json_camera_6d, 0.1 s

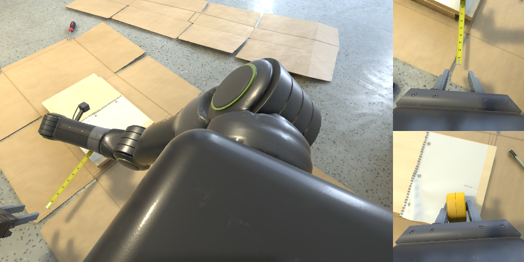R -378 24 811, 17 18 97, 92 33 -22, 39. L -503 241 618, 17 18 97, 92 33 -22, 46. Camera 799, 0 -55 -83
{"right": {"position": [-0.378, 0.024, 0.811], "rotation": [0.356, -0.928, 0.108, 0.920, 0.327, -0.218], "gripper": 0.039}, "left": {"position": [-0.503, 0.241, 0.618], "rotation": [0.364, -0.925, 0.110, 0.916, 0.334, -0.221], "gripper": 0.046}}

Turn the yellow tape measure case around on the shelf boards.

{"right": {"position": [-0.376, 0.037, 0.826], "rotation": [0.370, -0.923, 0.106, 0.913, 0.340, -0.224], "gripper": 0.029}, "left": {"position": [-0.503, 0.241, 0.618], "rotation": [0.364, -0.925, 0.110, 0.916, 0.334, -0.222], "gripper": 0.046}}
